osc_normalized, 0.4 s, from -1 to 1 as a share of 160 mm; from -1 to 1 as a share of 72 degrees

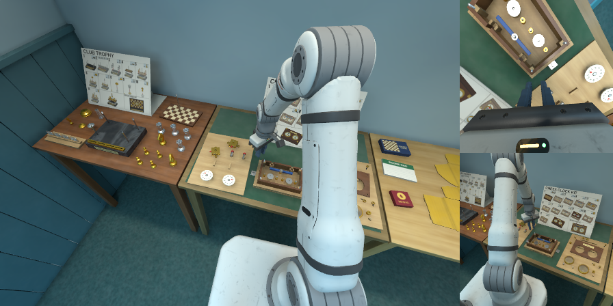R 537 150 91, 0 0 -100, -77 64 0, 18. Base. Camera -3 166 764, 60 13 -79, 21 -98 0

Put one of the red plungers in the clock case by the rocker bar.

[0.161, 0.516, -0.012, -0.004, 0.002, -0.461, 0.67, 0.000, 0.000, 0.000]
